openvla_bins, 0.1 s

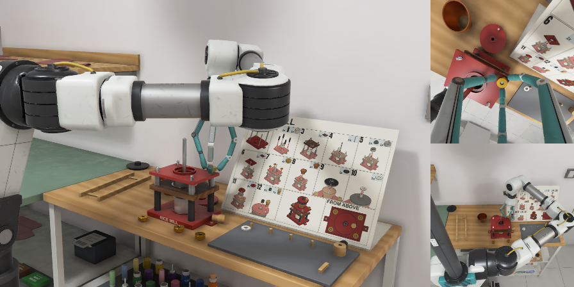R -9 62 1211, -8 97 22, 80 19 -57, 31, tips 0 -22 199, 19 11 199, -19 11 199. Base. Camera 471, 2 -97 -22

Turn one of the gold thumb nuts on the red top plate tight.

128 128 127 131 87 119 45 128 128 128 128 128 128 128 128 128 128 128 128
